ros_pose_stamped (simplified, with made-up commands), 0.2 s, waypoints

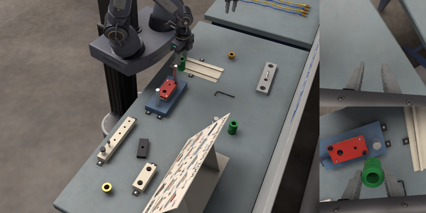R 332 -80 202, 0 0 -100, 4 100 0, 37. L 279 470 172, 0 0 -100, 52 85 0, 30. Base. Camera 975 -1068 1165, -42 53 -74, 79 61 0
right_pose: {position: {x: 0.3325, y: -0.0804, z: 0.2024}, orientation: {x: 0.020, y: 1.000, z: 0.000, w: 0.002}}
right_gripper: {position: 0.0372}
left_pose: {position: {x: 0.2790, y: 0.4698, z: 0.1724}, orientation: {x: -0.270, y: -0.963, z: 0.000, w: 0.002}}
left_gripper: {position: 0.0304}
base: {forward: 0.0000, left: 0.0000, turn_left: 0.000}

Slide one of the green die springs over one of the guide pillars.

right_pose: {position: {x: 0.2946, y: -0.0646, z: 0.2116}, orientation: {x: 0.020, y: 1.000, z: 0.000, w: 0.001}}
right_gripper: {position: 0.0004}
left_pose: {position: {x: 0.2794, y: 0.4697, z: 0.1724}, orientation: {x: -0.270, y: -0.963, z: -0.001, w: 0.001}}
base: {forward: 0.0000, left: 0.0003, turn_left: 0.000}
